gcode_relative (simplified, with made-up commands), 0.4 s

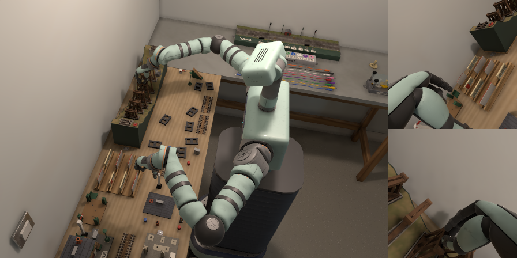R 594 -297 165, 1 0 -100, 100 0 1, 8, tips 12 31 103, 17 51 105, 4 51 105. L 427 263 232, 0 0 -100, -97 26 -1, 50, tips 13 4 104, 13 -82 105, 5 -36 62. Base. Camera 189 984 1394, 6 -64 -76, -98 -17 7

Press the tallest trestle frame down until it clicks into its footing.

T1 G91 G1 X3.1 Y1.4 Z19.4 A0.0 B0.0 C0.0 S10.2
T1 M100 (thumb) -0.1 0.0 -0.3
T1 M100 (index) 0.5 -0.5 -0.1
T1 M100 (middle) -0.5 0.4 0.0
T2 G91 G1 X2.7 Y-1.5 Z-0.6 A0.1 B0.1 C0.0 S50.4
